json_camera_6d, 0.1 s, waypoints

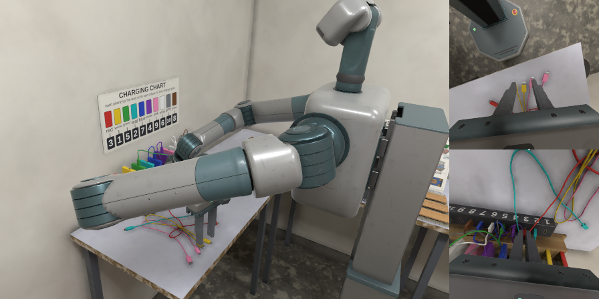R -246 157 1225, -47 66 58, -51 33 -80, 7. L -64 288 1000, -5 91 42, -66 28 -70, 42. Base. Camera 733, 6 -91 -41
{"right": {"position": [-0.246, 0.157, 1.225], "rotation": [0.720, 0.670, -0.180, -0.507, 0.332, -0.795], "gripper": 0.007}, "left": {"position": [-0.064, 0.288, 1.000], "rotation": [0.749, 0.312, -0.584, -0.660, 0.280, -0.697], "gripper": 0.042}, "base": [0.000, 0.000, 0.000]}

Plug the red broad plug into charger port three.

{"right": {"position": [-0.243, 0.160, 1.224], "rotation": [0.743, 0.637, -0.207, -0.507, 0.334, -0.795], "gripper": 0.000}, "left": {"position": [-0.064, 0.288, 1.000], "rotation": [0.744, 0.316, -0.589, -0.666, 0.281, -0.691], "gripper": 0.042}, "base": [0.000, -0.001, 0.000]}
